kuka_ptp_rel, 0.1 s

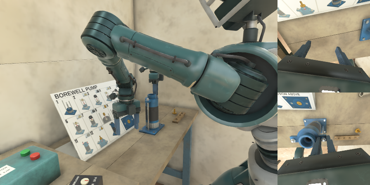R joints 96 46 -85 105 -85 98 -134, 447 -196 192, 1 -2 -100, 23 -97 2, 19. L joints 116 22 -128 103 -70 59 45, 439 94 100, 1 -1 -100, -39 -92 0, 82. Torso joints 320. Base. Camera 37 639 410, 52 -83 -22, -85 -52 -3

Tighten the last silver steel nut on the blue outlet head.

R: GRIP(0.9)
